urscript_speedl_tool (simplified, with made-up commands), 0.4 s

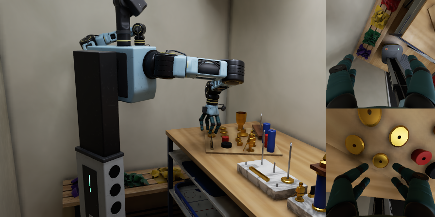R 235 484 1535, -9 99 -5, 48 0 -88, 50, tips 19 -33 131, 19 33 131, -19 33 131, -19 -33 131. L -133 192 1775, 0 100 0, 73 0 -68, 112, tips 19 66 131, 19 -66 131, -19 -66 131, -19 66 131. Base. Camera 534, 0 23 97, 100 1 0

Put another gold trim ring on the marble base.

right: speedl(in_tool([0.003, 0.002, 0.030, 0.02, 0.01, 0.00]), a=5)
right: rq_move(139)
right: set_thumb([0.000, 0.000, 0.000])
right: set_index([0.000, 0.000, 0.000])
right: set_middle([0.000, 0.000, 0.000])
right: set_ring([0.000, 0.000, 0.000])
left: speedl(in_tool([0.000, 0.000, 0.000, 0.00, 0.00, 0.00]), a=5)
left: rq_move(0)
left: set_thumb([0.000, 0.000, 0.000])
left: set_index([0.000, 0.000, 0.000])
left: set_middle([0.000, 0.000, 0.000])
left: set_ring([0.000, 0.000, 0.000])
set_base([0.000, 0.000, 0.000])
